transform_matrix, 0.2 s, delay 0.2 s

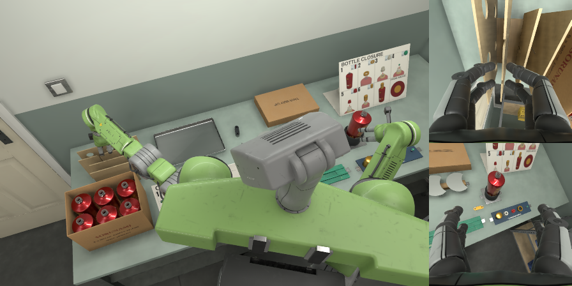R 553 -373 360, 64 -14 -75, 13 -95 29, 126, tips 18 -74 147, 18 74 147, -18 74 147, -18 -74 147. L 402 774 212, 4 22 -98, -87 -48 -14, 17, tips 18 17 147, 18 -17 147, -18 -17 147, -18 17 146. Base. Camera -234 78 1297, 56 16 -82, 19 -98 -6
right matrix: 0.754 0.129 0.644 0.553 0.283 -0.949 -0.140 -0.373 0.593 0.288 -0.752 0.360; gripper: 0.126; thumb: 0.018 -0.074 0.147; index: 0.018 0.074 0.147; middle: -0.018 0.074 0.147; ring: -0.018 -0.074 0.147
left matrix: 0.497 -0.867 0.037 0.402 -0.851 -0.478 0.218 0.774 -0.171 -0.140 -0.975 0.212; gripper: 0.017; thumb: 0.018 0.017 0.147; index: 0.018 -0.017 0.147; middle: -0.018 -0.017 0.147; ring: -0.018 0.017 0.146
base: 0.000 0.000 0.000

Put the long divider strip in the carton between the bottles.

right matrix: 0.754 0.129 0.644 0.553 0.282 -0.949 -0.140 -0.374 0.593 0.288 -0.752 0.360
left matrix: 0.497 -0.867 0.039 0.402 -0.851 -0.478 0.219 0.773 -0.171 -0.142 -0.975 0.208; gripper: 0.018; ring: -0.018 0.017 0.147
